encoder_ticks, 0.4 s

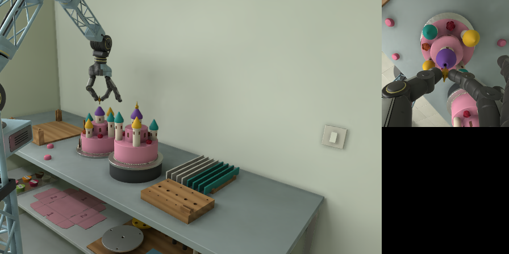R joints 24 30 6 98 -2 53 52, 693 -207 296, -2 4 -100, 36 -93 -5, 8, tips 0 -18 175, 30 95 176, 0 14 177, -30 100 175. Torso joints 655. Base. Camera -906 -706 658, 96 1 -29, 3 -100 6
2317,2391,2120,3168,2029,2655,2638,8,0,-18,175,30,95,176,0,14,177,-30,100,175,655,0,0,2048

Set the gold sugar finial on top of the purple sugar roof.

2318,2394,2120,3171,2030,2648,2637,0,0,-1,168,30,95,176,0,-11,165,-30,100,175,655,0,0,2048
